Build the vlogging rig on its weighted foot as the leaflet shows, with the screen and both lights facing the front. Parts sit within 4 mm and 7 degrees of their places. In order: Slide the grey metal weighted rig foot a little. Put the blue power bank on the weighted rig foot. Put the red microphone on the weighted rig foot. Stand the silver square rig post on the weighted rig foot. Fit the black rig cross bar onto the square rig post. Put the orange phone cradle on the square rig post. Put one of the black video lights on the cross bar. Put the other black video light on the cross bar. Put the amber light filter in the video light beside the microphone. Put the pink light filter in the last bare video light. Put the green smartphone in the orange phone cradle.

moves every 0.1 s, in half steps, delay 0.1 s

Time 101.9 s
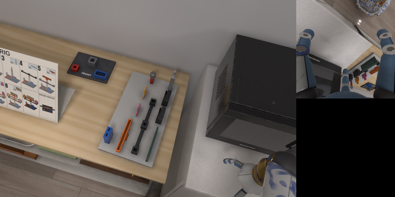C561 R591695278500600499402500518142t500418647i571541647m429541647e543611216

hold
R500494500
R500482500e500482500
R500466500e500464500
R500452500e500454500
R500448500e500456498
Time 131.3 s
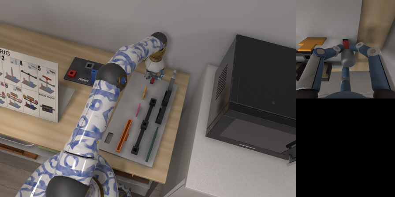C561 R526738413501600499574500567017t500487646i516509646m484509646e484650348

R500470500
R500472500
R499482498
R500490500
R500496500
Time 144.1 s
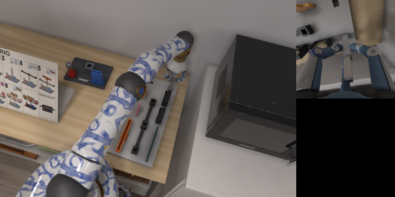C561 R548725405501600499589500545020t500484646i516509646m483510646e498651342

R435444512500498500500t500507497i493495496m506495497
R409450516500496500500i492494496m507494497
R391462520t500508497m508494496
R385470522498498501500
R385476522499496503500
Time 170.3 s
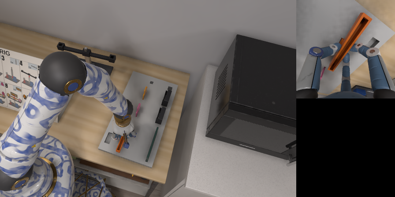C561 R492745338499600500405499531020t500480648i514509646m487509647e462608322

R499478498
R500472500m502494498
R500472500
R500480500i496497498m505496497
R500490500
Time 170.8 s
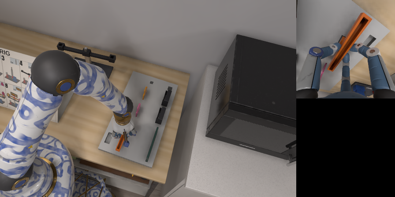C561 R492740338499600500405499532020t500479648i514509646m487509646e459605319

hold
hold
R495494510500504500500
R489488525500510500500
R477478547498520501500
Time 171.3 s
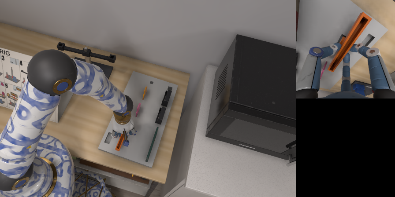C561 R491738340499600500406499533019t500480648i514510646m488510646e457604320

R469468567498530501500
R458460587499538503500e436492537
R452454599499544503500t500507497i497496498m503495498
R448450607498548501500
R450450606498548501500
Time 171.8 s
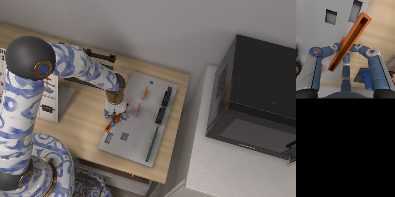C561 R481729360498600498421500561019t500480648i514510646m488510646e441603329

R450450606498548501500
R450452606498548501500
R448452607496548501500
R448452607496548501500
R450452606498548501500
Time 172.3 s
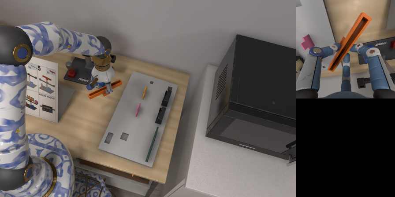C561 R468716387497600496454503589019t500480647i513510646m488510646e429606338

R450450606498548501500
R450450606497548499500
R450452606497548499500e472550551
R449452604497548499500
R451454604498548501500
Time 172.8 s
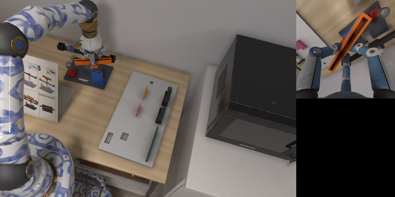C561 R454703415497600494495506600019t500480647i513510646m488510646e422618350

R458468593498542501500
R465486576500534500500m502494498
R479506547500522500500
R493520519m504495498
R501516504
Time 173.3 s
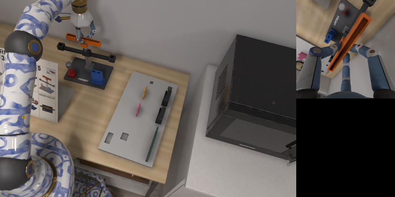C561 R445699433496600493525508597019t500480648i513510646m488509646e424634360

hold
R500500500
hold
hold
R501504497502500499500
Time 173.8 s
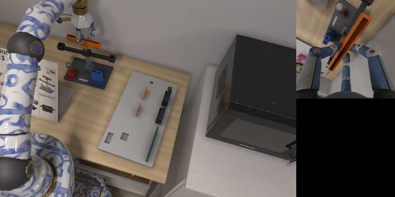C561 R445700434495600493525508597019t500480647i513510646m488509646e424634360

R503508497
R503508497501500497500
R502508499
R499510498
R500512500
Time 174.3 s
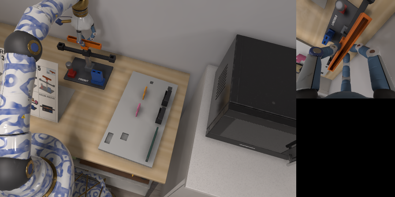C561 R445703433496600494525506597019t500480647i513510646m488509646e423633359

R500514500
R500514500
R500514500
R502514499
R502512499
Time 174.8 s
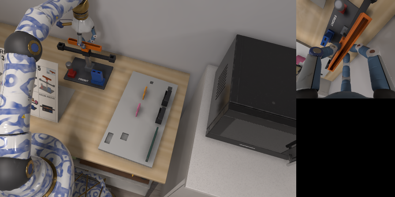C561 R445707433496600494525507597019t500480647i513510646m488509646e423634360

R500508500
hold
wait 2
R500500500t500506498i498497499m502496499
Rt500499498i504501500m495500499
Rt500492499i511504501m488505500
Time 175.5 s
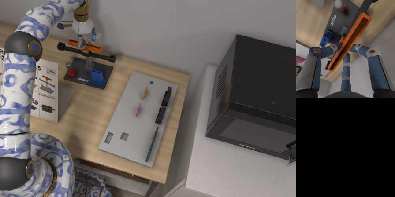C561 R445708433497600494525506597019t500480647i513510646m488509646e422634360

Rt500490499i513506501m486506500
Rt500491500i511505501m488506501
Rt500496500i505503500m494503501
hold
hold
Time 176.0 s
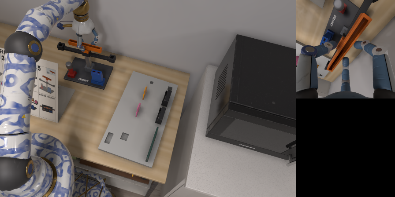C561 R445708433496600494525506597046t500469646i527516646m473516647e422634360

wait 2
R500486500
R501470497500502500500t500497500i503501500m498501500
R512448492500514500500
R529436485499530498500t500498500i502501500
R565454467499542498500
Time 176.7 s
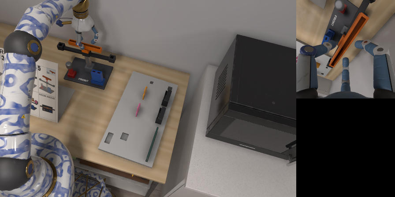C561 R447700432496600495531506595051t500466646i529516646m471517647e424631358

R597484450499550496500
R617502440499554496500e527476481
R619504439501554496500
R619504439501552496500
R621504438499552496500
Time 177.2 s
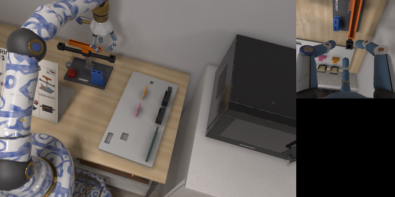C561 R473697419497600496570505571051t500466646i529517646m471517647e432625353

R619504439499554496500
R619504439501554496500
R619504437501554496500
R621504439501554496500
R617504440501552496500e568530491
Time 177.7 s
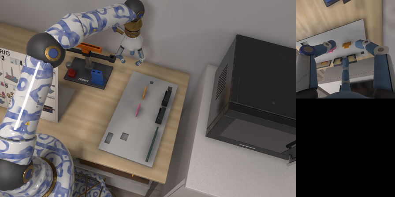C561 R505698404498600497595502530051t500466646i529517646m471517647e448627350

R619502439501552497500e574538487
R617504440501552497500e583544478
R615510440501552497500
R601532449501546497500
R585556456501538497500
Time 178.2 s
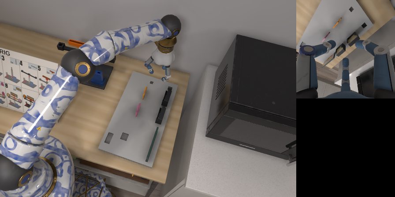C561 R535700389499600498599500483051t500466646i529517646m471517647e470640344

R553578475501524497500
R524590490
R508594498499502498500
R502588499
R500566500
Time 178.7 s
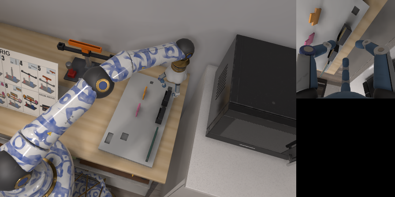C561 R545722384500600498595500469051t500466646i529517646m471517647e475651344

R499540503
R499520503
hold
hold
hold
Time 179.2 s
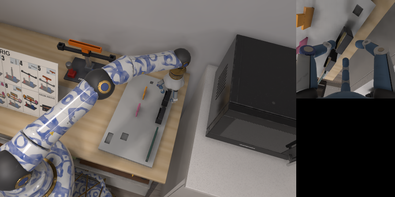C561 R545730384500600498595499469051t500466646i529517646m471517647e475654345

hold
R502506499502502499500
R501514497
R499526498
R500532500
R501530502502500499500
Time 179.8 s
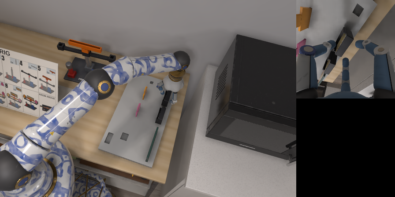C561 R545734384501600499595499468051t500466646i529517646m471517647e475655345

R500520500
R500508500
hold
hold
Rt500503500i498499500m503498500
Rt500505500i496498500m505497500
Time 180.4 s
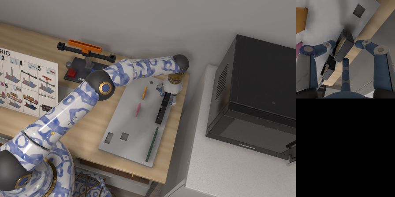C561 R545737384501600500595499468051t500466646i529517646m471517647e475656345

hold
Rt500505500i496498500m505497500
Rt500505500i496498500m505497500
Rt500505500i496498500m505497500
Rt500505500i496498500m505497500
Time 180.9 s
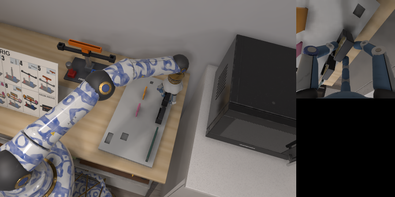C561 R545737384501600500595499468036t500474646i524514646m478513647e475656345

Rt500505500i496497500m505497500
Rt500505500i496497500m505497500
Rt500499500i496497500m501499499
Ri495497500
hold
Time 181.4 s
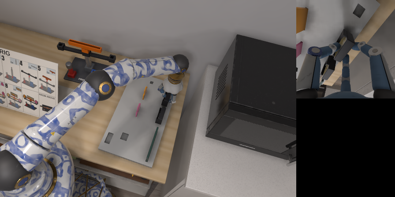C561 R545737384501600500595499468028t500477647i519511647m483511647e475656345

Ri495497500
Ri495497499
Ri494496499
Rt500504499i497497498m503498499
Rt500506498i496497497m505497498
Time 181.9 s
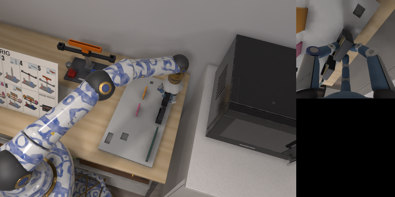C561 R545737384501600500595499468024t500475647i513509647m483510646e475656345

Rt500507498
Rt500506498i497496498
Rt500505498m502498499
Rm501497499
hold
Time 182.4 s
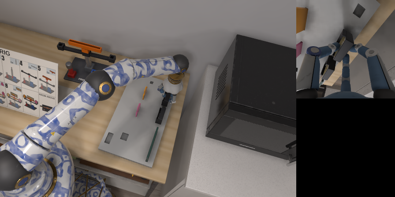C561 R545737384501600500595499468022t500477647i513509646m485510646e475656345

R499494498
R499486498
R500476500i498495498
R500470500
R500474500
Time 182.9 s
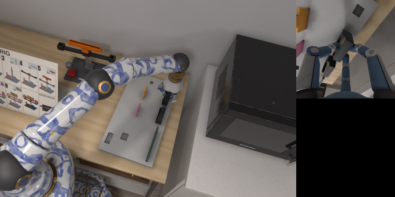C561 R545733384501600500595499468022t500477647i513509646m485509646e475654345

R500480500
hold
Ri499495499
hold
hold
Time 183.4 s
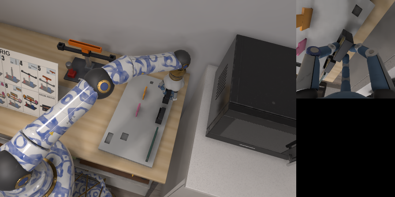C561 R545731384501600500595499468022t500477647i513508646m485509646e475653345

R490492503500496500500
R480484509500492500500e480482515
R460470519498484501500m500496499e463470522
R443456526498476501500
R427442534498470501500
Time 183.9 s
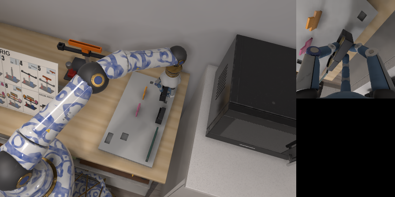C561 R538725387501600500598499479022t500476647i513508646m485509645e468646348

R415432537498466501500
R408428542498462501500
R406428542498460501500
R406428542496460501500
R406428542496462501500
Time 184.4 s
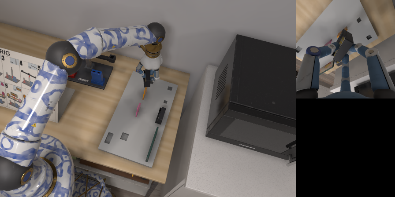C561 R515707398501600499599499512022t500476647i513508646m485508645e450629351

R406428542496462501500e439462500
R408430542499462503500e445468499
R408430542499462503500
R412430540499462503500
R421438536496466501500
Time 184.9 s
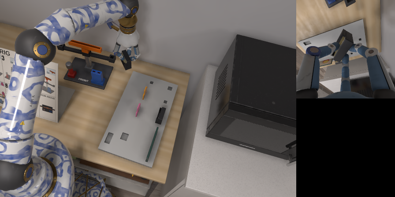C561 R491689408501600498589500545022t500476647i513508646m485508645e435620349

R434450529496472501500
R452464521498480501500
R471476513501488502500
R487490506
hold
